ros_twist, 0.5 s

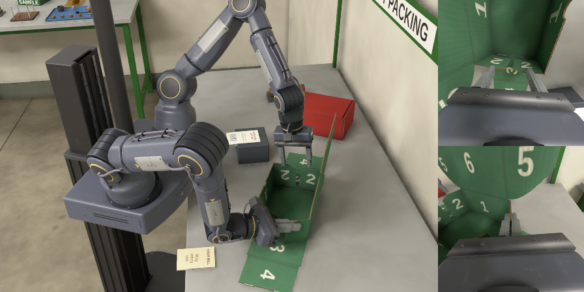R 521 -97 77, 80 54 -27, 55 -83 -2, 2. L 471 149 108, 13 0 -99, -99 -1 -13, 70. Base. Camera 686 -1028 986, -31 77 -56, 94 33 -6

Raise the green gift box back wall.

right_twist: {linear: {x: 0.000, y: 0.000, z: 0.000}, angular: {x: 0.00, y: 0.00, z: 0.00}}
right_gripper: {position: 0.000}
left_twist: {linear: {x: 0.003, y: 0.000, z: -0.013}, angular: {x: 0.00, y: 0.22, z: 0.00}}
left_gripper: {position: 0.071}
cmd_vel: {linear: {x: 0.000, y: 0.000}, angular: {z: 0.000}}
